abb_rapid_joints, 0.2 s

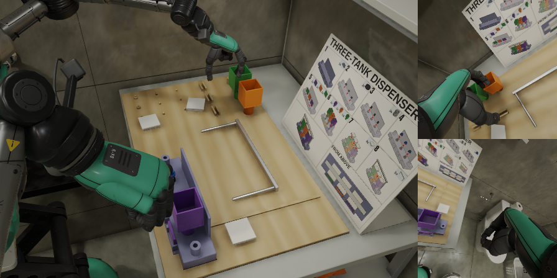R joints 133 91 -73 139 94 -113 68, 313 -317 323, 0 1 -100, 90 -44 -1, 0, tips 15 37 123, 18 49 125, 7 44 68, -10 41 61, -22 40 55. L joints 116 36 -107 78 82 -57 41, 665 157 176, 0 0 -100, -99 11 0, 67, tips 15 -5 124, 24 -88 126, 6 -88 126, -10 -40 66, -21 -39 60. Torso joints 232. Base. Camera 267 -616 729, 30 67 -68, 91 -41 0
T_ROB_R: MoveAbsJ [132.8,90.7,-72.9,139.3,93.6,-112.9,68.4], vmax, fine, tool0;
T_ROB_R: g_MoveTo 0.0;
T_ROB_R: Set_thumb [15.3,37.0,123.2];
T_ROB_R: Set_index [17.7,48.6,124.7];
T_ROB_R: Set_middle [6.7,44.1,68.4];
T_ROB_R: Set_ring [-9.8,41.2,60.8];
T_ROB_R: Set_little [-21.6,40.1,55.0];
T_ROB_L: MoveAbsJ [116.2,36.1,-107.2,78.5,82.4,-57.1,40.9], vmax, fine, tool0;
T_ROB_L: g_MoveTo 67.4;
T_ROB_L: Set_thumb [14.5,-5.4,124.5];
T_ROB_L: Set_index [23.9,-87.6,125.6];
T_ROB_L: Set_middle [6.1,-88.0,125.5];
T_ROB_L: Set_ring [-9.6,-40.4,66.1];
T_ROB_L: Set_little [-21.1,-38.8,59.5];
Set_torso [232.3];
Set_base [0.0,0.0,0.0];

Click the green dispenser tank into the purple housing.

T_ROB_R: MoveAbsJ [132.8,90.5,-72.9,139.3,93.6,-112.9,68.5], vmax, fine, tool0;
T_ROB_R: Set_thumb [15.6,39.9,122.2];
T_ROB_R: Set_index [17.2,50.6,124.7];
T_ROB_R: Set_middle [6.7,44.1,68.7];
T_ROB_R: Set_ring [-9.9,41.1,61.2];
T_ROB_R: Set_little [-21.4,39.8,55.3];
T_ROB_L: MoveAbsJ [114.9,35.3,-106.6,74.3,83.6,-56.4,37.3], vmax, fine, tool0;
T_ROB_L: g_MoveTo 67.8;
T_ROB_L: Set_thumb [14.6,-4.9,124.5];
T_ROB_L: Set_index [23.8,-87.8,125.6];
T_ROB_L: Set_middle [6.1,-88.1,125.6];
T_ROB_L: Set_ring [-9.6,-40.5,65.5];
T_ROB_L: Set_little [-20.9,-38.7,59.5];
